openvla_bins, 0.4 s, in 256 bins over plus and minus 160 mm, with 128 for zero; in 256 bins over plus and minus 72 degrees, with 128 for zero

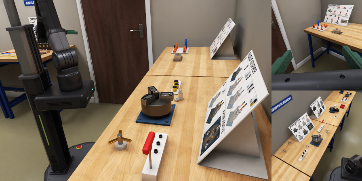R -456 -433 1516, 90 -7 43, 43 31 -85, 110. Base. Camera 495, -8 -91 -41

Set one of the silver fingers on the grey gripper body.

129 128 126 128 128 128 255 179 74 128
